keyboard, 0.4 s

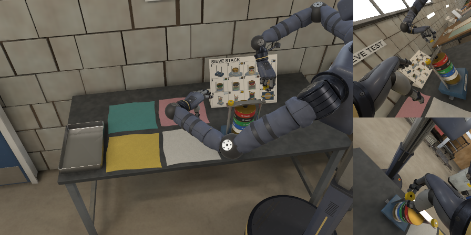R 423 985 1244, 0 100 0, 37 -1 -93, 21, tips 14 26 125, 24 60 126, 5 63 125, -10 43 56, -22 42 51. L 101 997 1119, 38 82 43, -54 57 -61, 96, tips 15 12 123, 21 -106 124, 4 -106 125, -13 -107 122, -28 -104 102. Base. Camera 1324, -2 69 72, 100 3 0

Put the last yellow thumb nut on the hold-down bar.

R> a18 f4 s23 q12 x15
